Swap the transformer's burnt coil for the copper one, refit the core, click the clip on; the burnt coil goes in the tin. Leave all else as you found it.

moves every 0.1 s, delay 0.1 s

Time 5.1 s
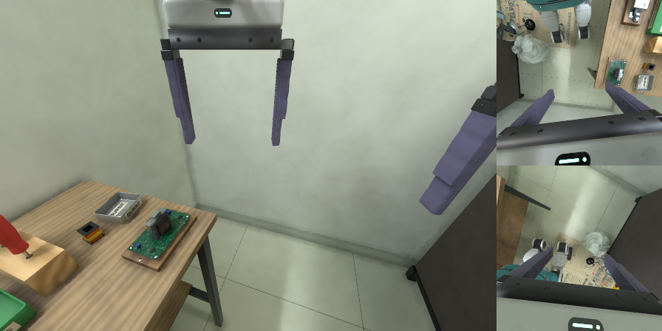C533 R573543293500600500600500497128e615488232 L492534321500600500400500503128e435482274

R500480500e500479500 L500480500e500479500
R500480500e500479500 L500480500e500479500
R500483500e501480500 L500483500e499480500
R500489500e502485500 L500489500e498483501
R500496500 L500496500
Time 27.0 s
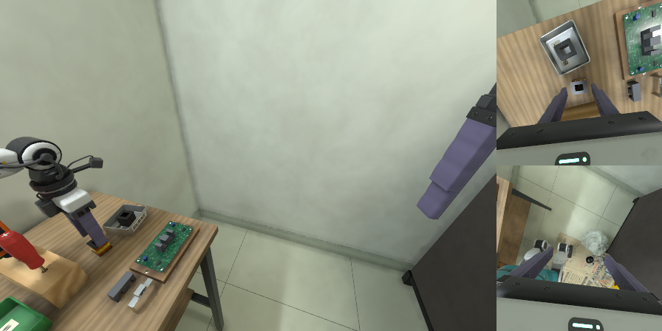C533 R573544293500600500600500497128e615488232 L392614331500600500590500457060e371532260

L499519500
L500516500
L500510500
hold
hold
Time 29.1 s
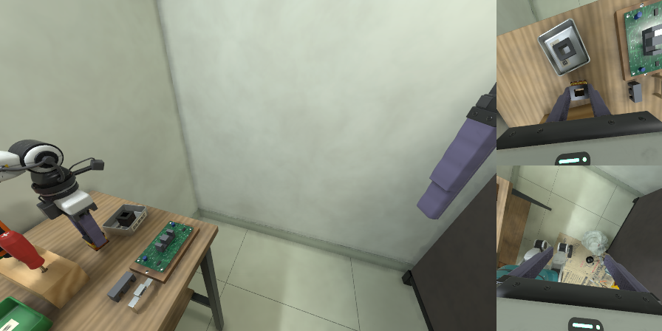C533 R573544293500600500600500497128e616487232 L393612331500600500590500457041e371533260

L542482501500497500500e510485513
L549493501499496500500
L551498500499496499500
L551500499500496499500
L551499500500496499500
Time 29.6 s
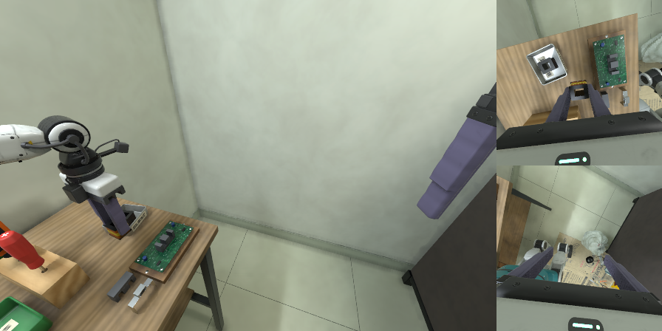C533 R573544293500600500600500497128e615487232 L414603331500600500593500463041e376526267

L549500500500496500500
L545501500500497500500
L531506500501498499500e516496515
L516511500500498499500
L506508500
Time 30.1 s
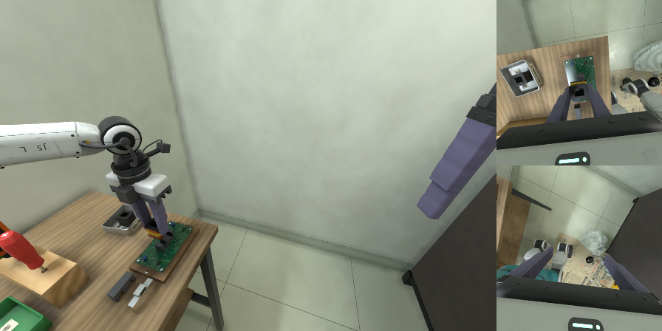C533 R573544293500600500600500497128e615487232 L439605332500600500595500469041e387524280

L501503500
hold
hold
L500502501
L500506501
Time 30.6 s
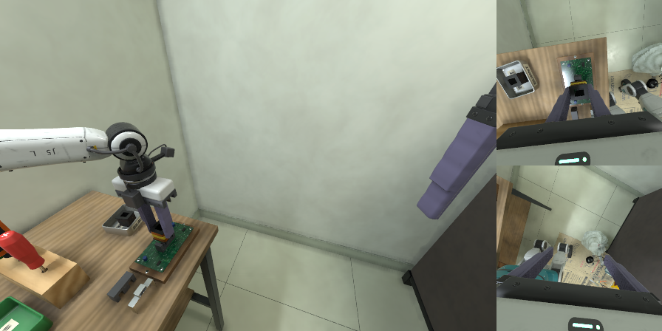C533 R573544293500600500600500497128e615487232 L440607332500600500595500470041e388524280

L499508500
L499509499
L500511499
L500511500
L500506501
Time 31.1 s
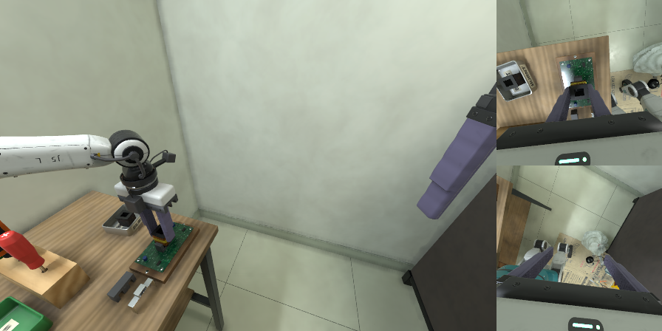C533 R573544293500600500600500497128e615488232 L440611332500600500595500470041e388526281

hold
L500499500501501500500
hold
L500500500500500500500
L500500500500500500515
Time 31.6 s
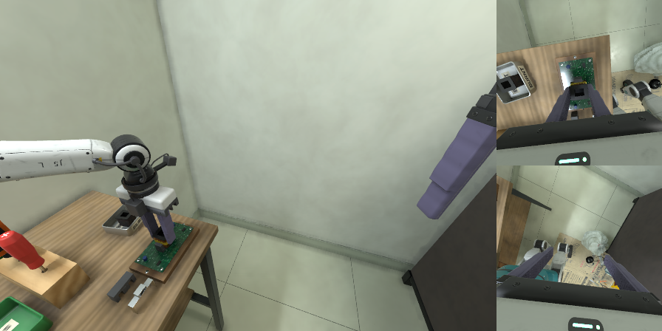C533 R573544293500600500600500497128e616487232 L440613332500600501595500469041e387527281

hold
hold
hold
hold
hold
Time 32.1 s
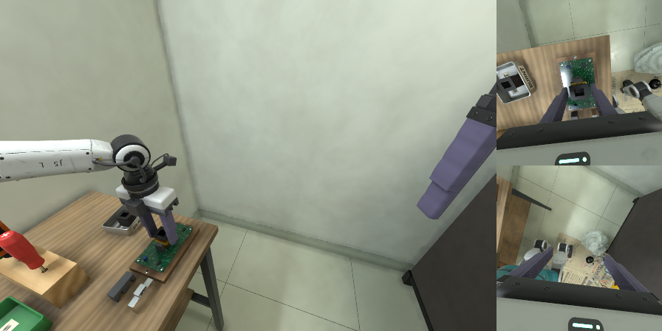C533 R573544293500600500600500497128e615487232 L440613332500600501595500469056e387527281

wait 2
L500490500
L499480498
L494476490
L488479480499500500484
L481488470
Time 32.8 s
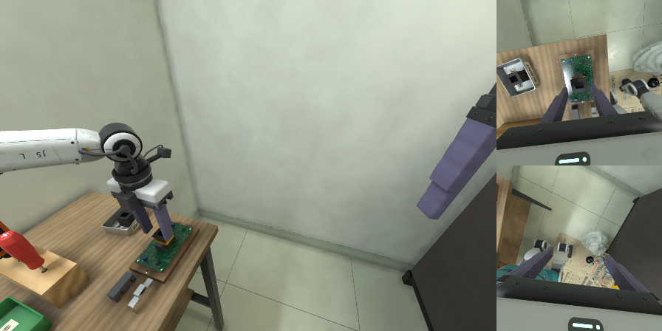C533 R573544293500600500600500497128e615487232 L438605329500600501595500469056e385525278

L476498464
L474504461
L475508462e476509464
L481518469
L487526478
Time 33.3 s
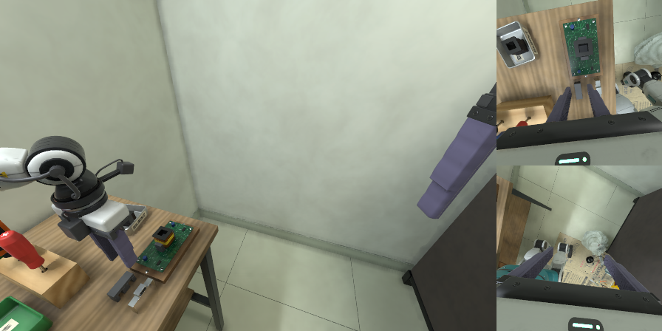C533 R573544293500600500600500497128e616487232 L426605309501600501595500469040e372527260

L492526488
L496520495
L499510499
hold
hold
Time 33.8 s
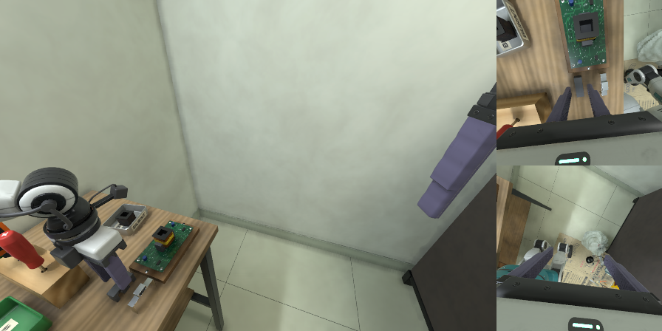C533 R573544293500600500600500497128e615487232 L423615305500600500595500469040e369532255

L500500500
L500501500
L500506500500499500500
L500511500500498500500
L500512500500498500500
L501510500
L500506500
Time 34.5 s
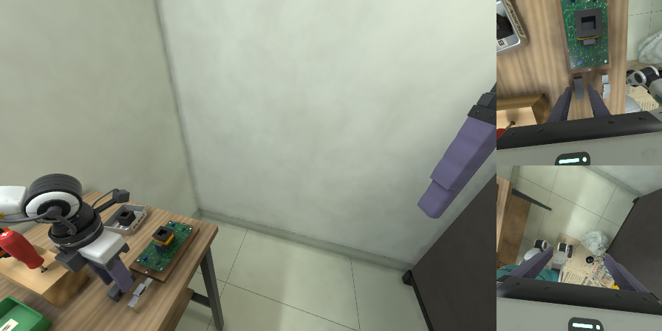C533 R573544293500600500600500497128e615487232 L423619305500600500596500471040e369533256

hold
L500500500
L500500500501500500460
hold
hold
